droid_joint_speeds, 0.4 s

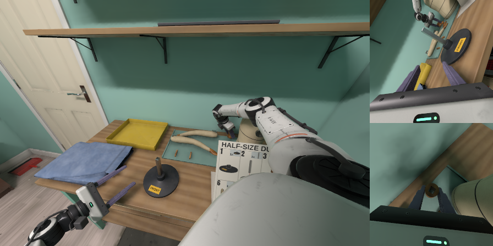R joints 80 65 -120 42 -98 64 102, 362 -789 46, -22 -49 -84, -91 42 0, 40. L joints 47 12 -69 53 -33 41 -159, 549 -133 85, 16 -98 -15, -61 2 -79, 75. Torso joints 386. Base. Head -47 33. Camera 131 -65 595, 57 -61 -55, -73 -68 0

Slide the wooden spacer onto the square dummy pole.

[0.39, 0.22, -0.04, 0.64, -0.36, 0.23, 0.18, 0.76, 0.00, 0.00, 0.00, 0.00, 0.00, 0.00, 0.00, 0.41, 0.000, 0.000, 0.000, 0.000, 0.00, 0.00]
